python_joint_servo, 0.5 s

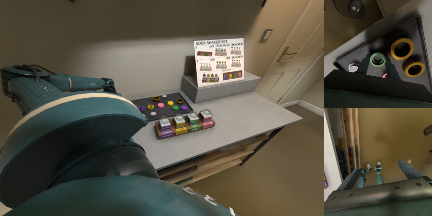R joints 113 39 -101 82 -73 97 -137, 516 -220 280, 0 0 -100, 0 -100 0, 110. L joints 78 115 -107 85 -81 63 -94, 157 679 26, 1 -1 -100, 87 49 1, 42. Torso joints 375. Base. Head 54 40. Camera 80 69 512, 45 62 -64, 81 -59 0
right.servo_j([1.979, 0.675, -1.757, 1.434, -1.267, 1.686, -2.395])
right.gripper.move(0.110)
left.servo_j([1.360, 2.001, -1.863, 1.477, -1.408, 1.094, -1.643])
left.gripper.move(0.042)
torso.move(0.375)
base.move(0.000, 0.000, 0.000)
head.move(0.937, 0.697)

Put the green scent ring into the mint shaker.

left.servo_j([1.355, 2.039, -1.747, 1.553, -1.445, 1.199, -1.584])
left.gripper.move(0.032)
head.move(0.934, 0.697)
